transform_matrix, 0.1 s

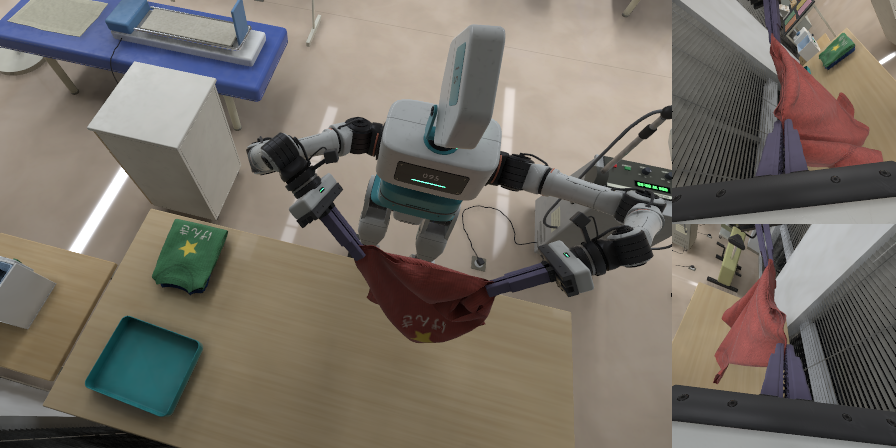R 507 -138 1358, 41 76 -51, 88 -17 45, 3. L 499 148 1335, 42 -81 -41, -77 -7 -64, 4. Base. Camera 827 -117 2100, -44 -10 -89, -27 96 2
right matrix: -0.258 0.875 0.410 0.507 0.630 -0.169 0.758 -0.138 0.733 0.453 -0.507 1.358; gripper: 0.003
left matrix: -0.484 -0.769 0.418 0.499 -0.584 -0.073 -0.809 0.148 0.652 -0.635 -0.414 1.335; gripper: 0.004
base: 0.000 0.000 0.000

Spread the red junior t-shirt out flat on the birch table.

right matrix: -0.361 0.870 0.335 0.501 0.618 -0.045 0.785 -0.140 0.698 0.490 -0.522 1.357; gripper: 0.005
left matrix: -0.410 -0.839 0.358 0.497 -0.609 -0.040 -0.792 0.148 0.679 -0.543 -0.495 1.349; gripper: 0.000
